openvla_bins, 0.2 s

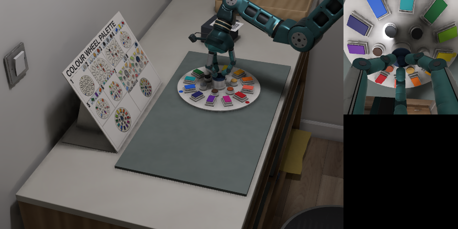R 162 -150 1980, 3 81 58, 68 -44 58, 20, tips 0 -18 152, 16 9 152, -16 9 152. Base. Camera 1121, -3 -81 -58

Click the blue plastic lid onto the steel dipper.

129 115 120 137 116 129 88 128 118 128 136 133 128 119 133 128 128 128 128
